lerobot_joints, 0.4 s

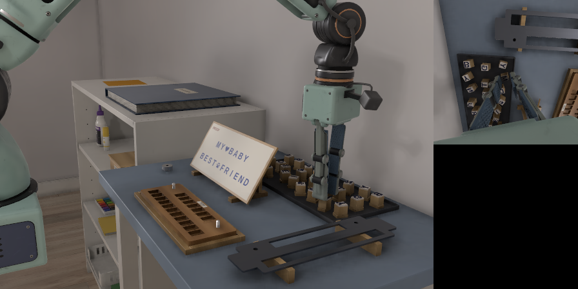R joints 5 38 -8 87 6 55 56, 576 -104 54, 0 0 -100, -95 -32 0, 26. Torso joints 270. Base. Camera 59 -674 333, 44 86 -26, 89 -46 0
{"j1.pos": 5.2, "j2.pos": 38.4, "j3.pos": -8.3, "j4.pos": 86.8, "j5.pos": 6.4, "j6.pos": 55.3, "j7.pos": 56.2, "grip.pos": 18, "t1.pos": 270.1, "forward.pos": 0.0, "left.pos": 0.0, "turn_left.pos": 0.0}

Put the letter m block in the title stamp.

{"j1.pos": 5.2, "j2.pos": 39.2, "j3.pos": -8.1, "j4.pos": 86.6, "j5.pos": 6.4, "j6.pos": 54.7, "j7.pos": 56.1, "grip.pos": 18, "t1.pos": 270.0, "forward.pos": -0.1, "left.pos": -0.2, "turn_left.pos": 0.0}
